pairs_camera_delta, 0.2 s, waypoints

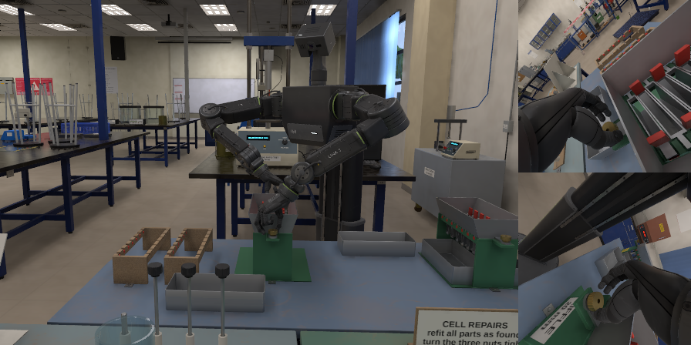R 64 110 1601, 5 98 -18, 98 -2 18, 29, tips 6 16 105, 20 58 105, 5 58 105, -8 34 55, -18 33 50. L 31 174 1238, 0 99 17, 100 -1 7, 28, tips 20 -17 105, 20 -58 105, 5 -58 105, -8 -34 55, -18 -33 50. Base. Camera 562, 1 -99 -17

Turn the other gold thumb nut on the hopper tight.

R: position x=-8 y=+1 z=+7 rotation rx=+0.3 ry=-0.5 rz=-0.1 grip=-4 thumb thumb_x=+7 thumb_y=+4 thumb_z=+0 index index_x=+0 index_y=+0 index_z=+0 middle middle_x=+0 middle_y=+0 middle_z=+0 ring ring_x=+0 ring_y=-1 ring_z=-1 little little_x=+0 little_y=+0 little_z=+0 | L: position x=+6 y=+0 z=-6 rotation rx=-0.4 ry=-0.1 rz=+0.2 grip=-14 thumb thumb_x=-8 thumb_y=-4 thumb_z=+0 index index_x=+0 index_y=+0 index_z=+0 middle middle_x=+0 middle_y=+0 middle_z=+0 ring ring_x=+0 ring_y=+0 ring_z=+0 little little_x=+0 little_y=+0 little_z=+0 | base forward=+0 left=+0 turn_left=+0.0
